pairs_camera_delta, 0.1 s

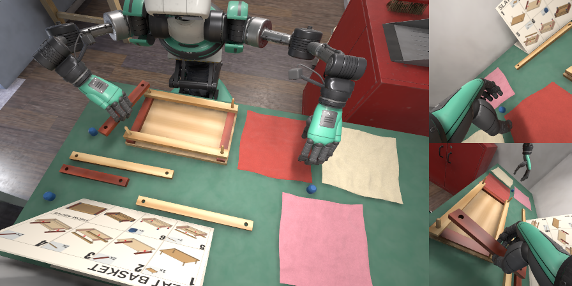R -295 -104 707, -3 48 87, 94 30 -14, 22, tips 16 28 124, 21 66 125, 4 64 125, -12 62 122, -28 62 109. L 250 10 624, -1 48 88, 24 -85 46, 59, tips 15 -10 124, 21 -84 126, 4 -84 125, -13 -85 122, -28 -87 109. Base. Camera 1511, 1 -48 -88

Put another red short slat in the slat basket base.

R: position x=+13 y=-15 z=+10 rotation rx=+0.6 ry=-3.6 rz=-6.9 grip=-15 thumb thumb_x=+0 thumb_y=+26 thumb_z=-9 index index_x=+0 index_y=-15 index_z=-5 middle middle_x=+1 middle_y=-7 middle_z=-3 ring ring_x=+0 ring_y=-5 ring_z=-2 | L: position x=+0 y=+0 z=+0 grip=+1 thumb thumb_x=+0 thumb_y=+0 thumb_z=+0 index index_x=+0 index_y=+0 index_z=+0 middle middle_x=+0 middle_y=+0 middle_z=+0 ring ring_x=+0 ring_y=+0 ring_z=+0 little little_x=+0 little_y=+0 little_z=+0 | base forward=+0 left=+0 turn_left=+0.0
